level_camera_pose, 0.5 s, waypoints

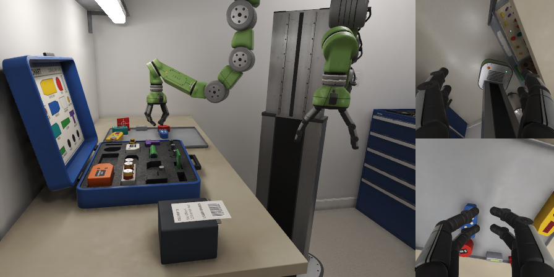R -238 287 1351, 0 100 0, -90 0 -44, 19, tips 19 -17 147, 18 18 147, -18 18 147, -18 -18 147. L 337 199 770, 0 100 0, -93 0 37, 126, tips 18 74 147, 18 -74 147, -18 -74 147, -18 74 147. Base. Camera 1225, 1 26 97, 100 -3 0
R441572588500600500410500456019t500500500i500500500m500500500r500500500 L584550442500600500407500537126t500500500i500500500m500500500r500500500 B500500500

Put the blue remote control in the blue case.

R445579602500600500404500471019r500501501
